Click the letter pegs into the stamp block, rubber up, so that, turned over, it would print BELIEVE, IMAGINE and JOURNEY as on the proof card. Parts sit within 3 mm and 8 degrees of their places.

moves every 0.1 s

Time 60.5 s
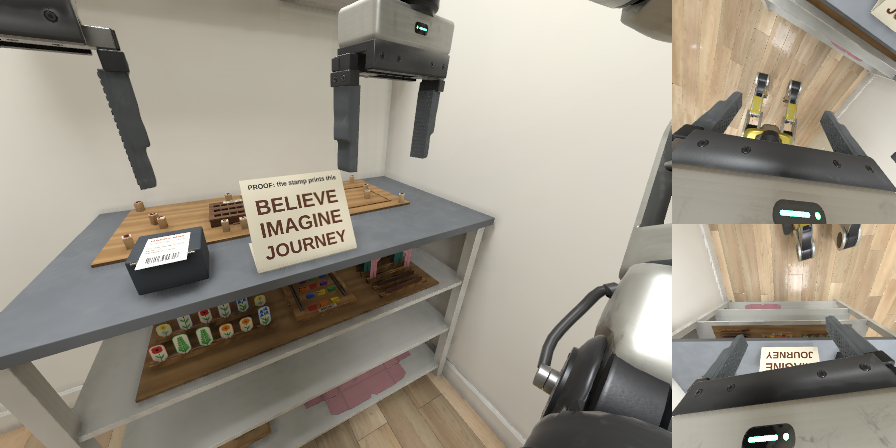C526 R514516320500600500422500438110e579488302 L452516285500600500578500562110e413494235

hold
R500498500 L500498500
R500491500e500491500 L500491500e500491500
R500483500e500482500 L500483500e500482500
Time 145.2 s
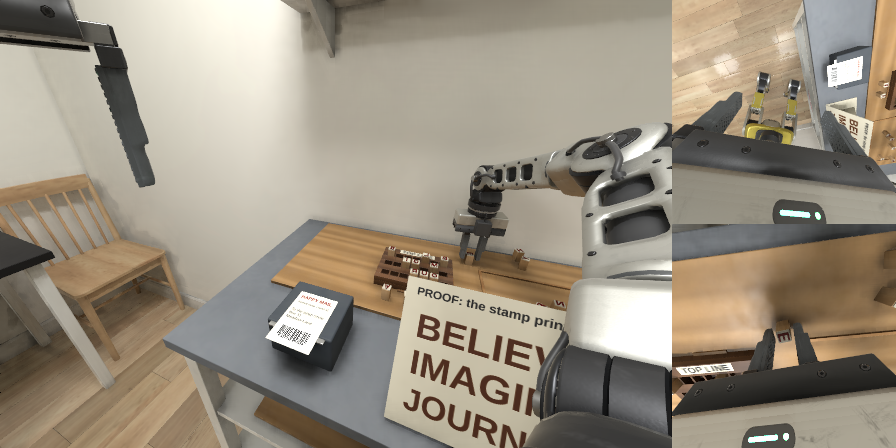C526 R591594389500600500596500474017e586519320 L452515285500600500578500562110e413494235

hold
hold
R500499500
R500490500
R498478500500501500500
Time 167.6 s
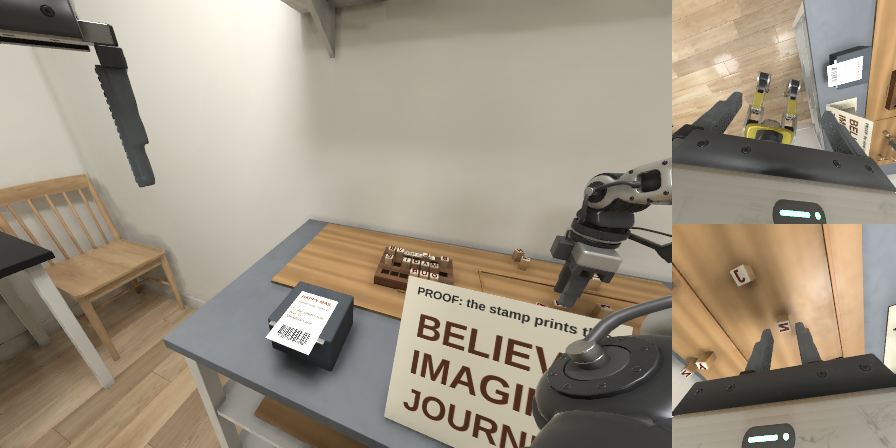C526 R613589343500600500449499414032e602500280 L452515285500600500578500562110e413494235

R500519500
R500512500
R500506500500500500477
hold
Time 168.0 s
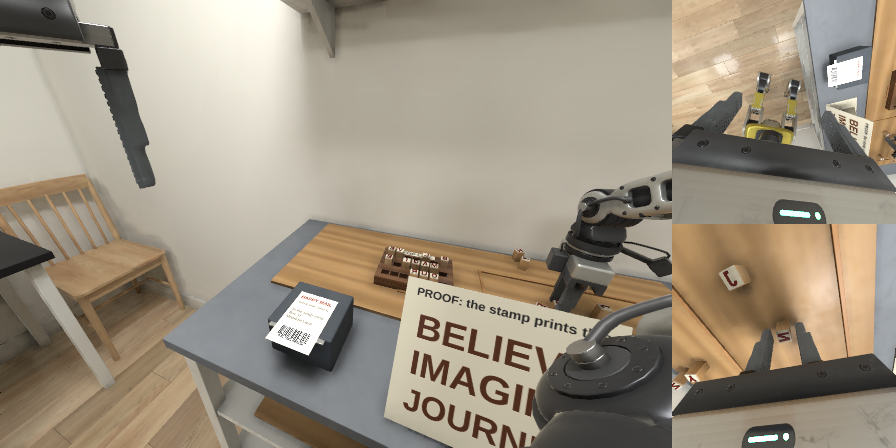C526 R613594342500600499449499414027e603502282 L452515285500600500578500562110e413494235

hold
hold
R501497500
R500481500
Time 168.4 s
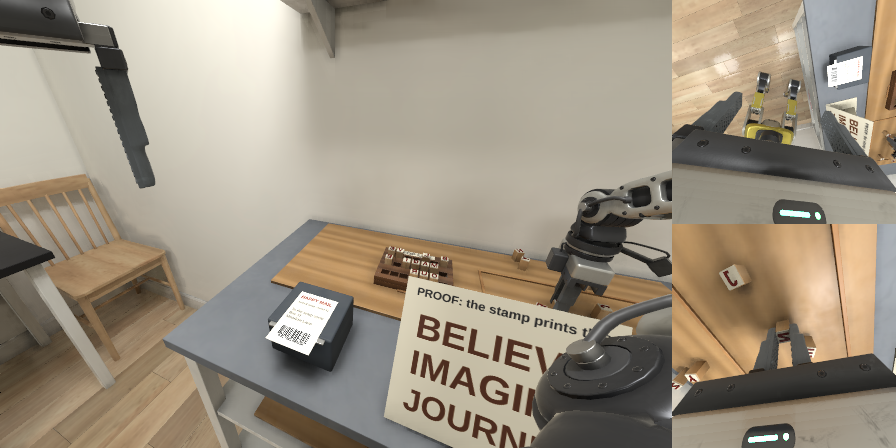C526 R613593342500600499449499414017e603502282 L452515285500600500578500562110e412494235

R498466501
R487466503
R474476508500499500500
R460487514500498500500
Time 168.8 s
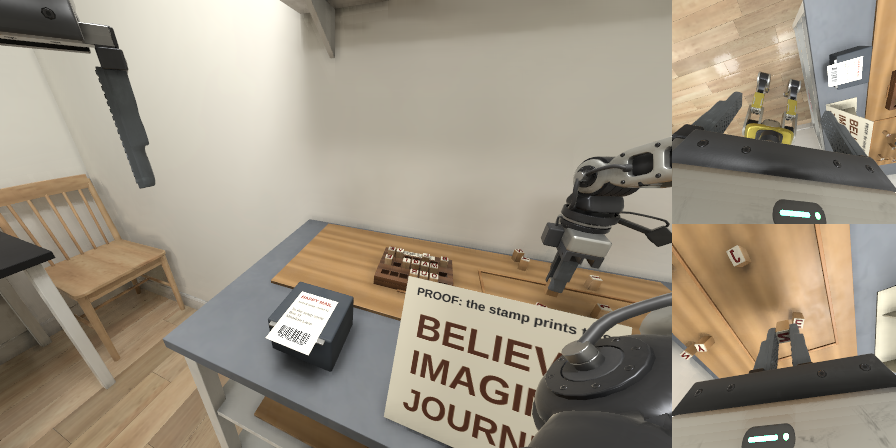C526 R605581345500600500450500413017e600496279 L452515285500600500578500562110e413494235

R450493517500497500500e491495514
R445496518500496500500e491498519
R444497519500496501500
R444499519500497501500
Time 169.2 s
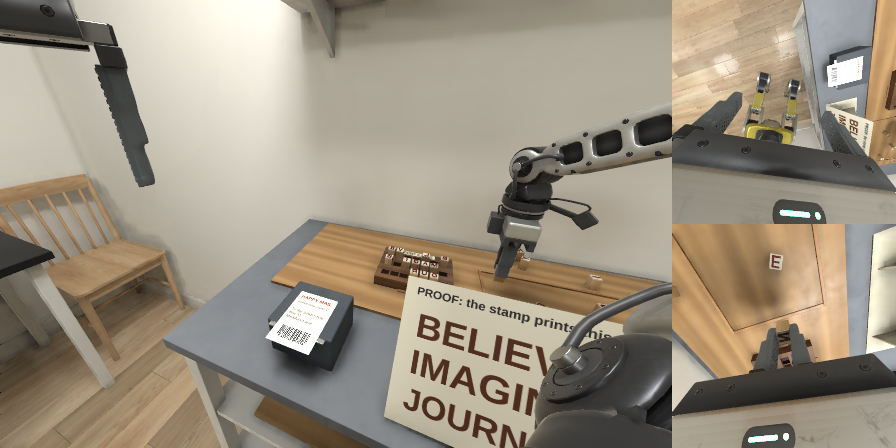C526 R582579353500600500455500411017e595494287 L452515285500600500578500562110e413494235

R445500519500497500500
R445502519500497500500
R444502519501497501500
R444502519501496501500
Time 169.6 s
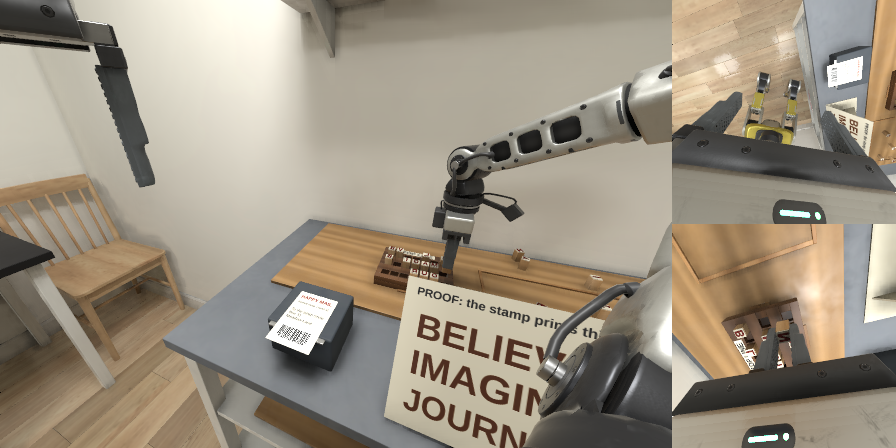C526 R558579361501600500459500409017e588495300 L452515285500600500578500562110e413494235

R446502518500496501500
R455502515
R467501512501498501500
R482502507
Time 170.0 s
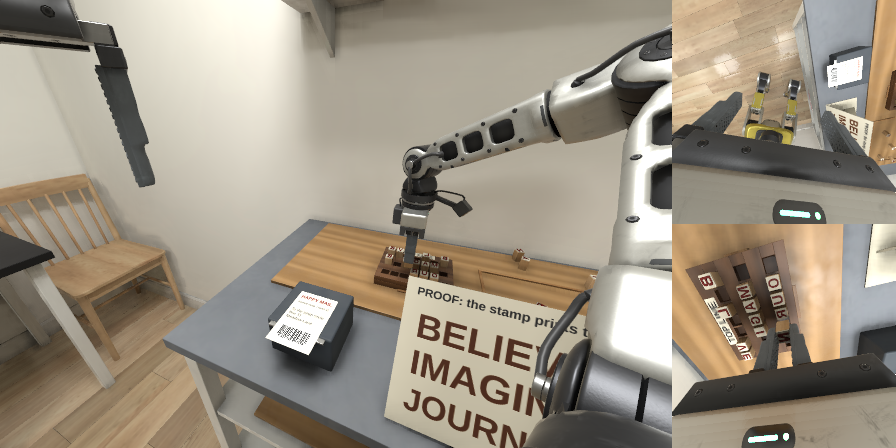C526 R541580367500600500463500407017e578496311 L452515285500600500578500562110e413494235

R494504503
hold
hold
hold
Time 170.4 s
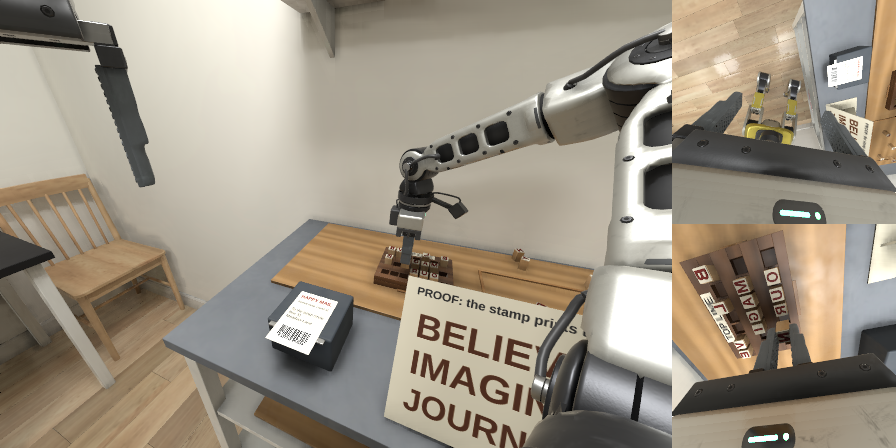C526 R540581367500600500463500407017e577496312 L452515285500600500578500562110e413494235

R500506500
R500511500
R500513500
R500512500
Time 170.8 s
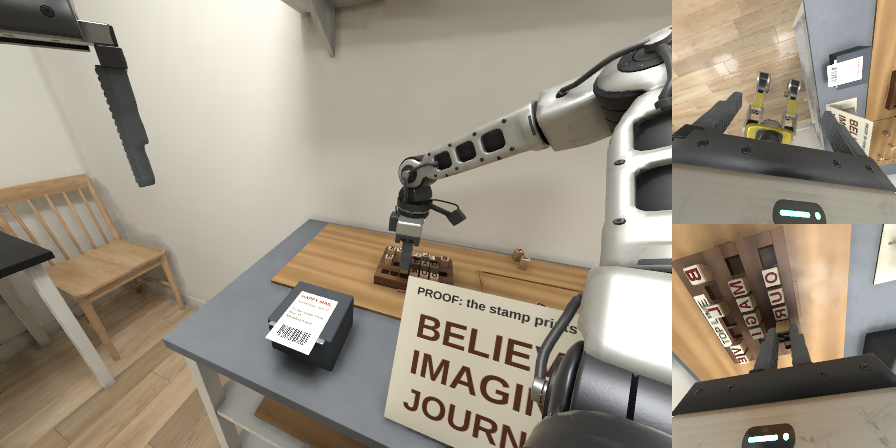C526 R540585367500600500463500407017e577498314 L452515285500600500578500562110e413494235

R500510499
R500509500
R500509500
R500510500
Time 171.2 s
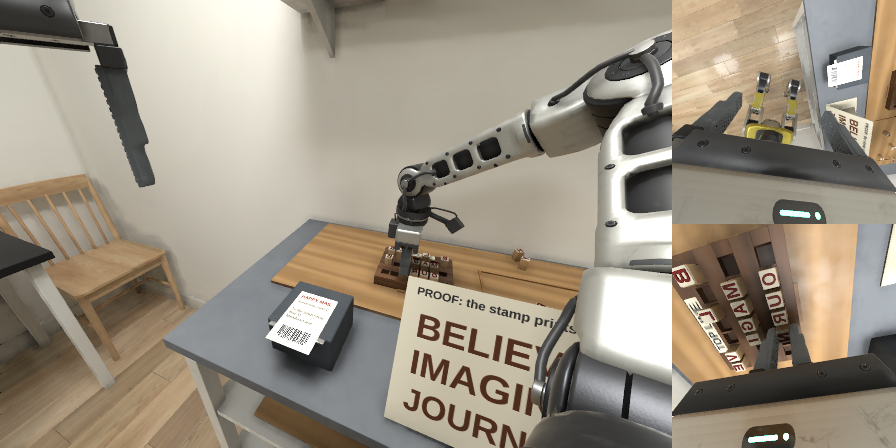C526 R540589367500600500463500407017e576499315 L452515285500600500578500562110e413494235

R500509500
R500509500
hold
hold
R500502500
